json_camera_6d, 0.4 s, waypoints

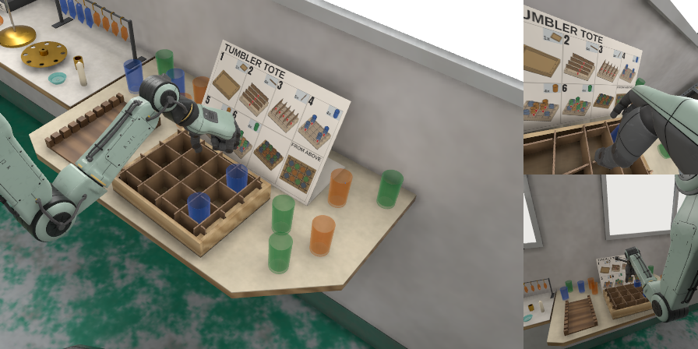R -116 -73 1475, -5 56 83, 99 -9 12, 47, tips 19 11 149, 20 101 150, 8 53 87, -13 50 77. Base. Camera 1160, 3 -70 -72
{"arm": {"position": [-0.116, -0.073, 1.475], "rotation": [-0.145, -0.822, 0.550, 0.988, -0.091, 0.125], "gripper": 0.047, "thumb": [0.019, 0.011, 0.149], "index": [0.020, 0.101, 0.150], "middle": [0.008, 0.053, 0.087], "ring": [-0.013, 0.050, 0.077]}, "base": [0.000, 0.000, 0.000]}

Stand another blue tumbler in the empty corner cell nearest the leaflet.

{"arm": {"position": [-0.210, -0.168, 1.564], "rotation": [-0.339, -0.791, 0.510, 0.936, -0.230, 0.267], "gripper": 0.047, "thumb": [0.019, 0.011, 0.149], "index": [0.020, 0.101, 0.150], "middle": [0.008, 0.053, 0.090], "ring": [-0.013, 0.048, 0.080]}, "base": [0.000, 0.000, -0.001]}
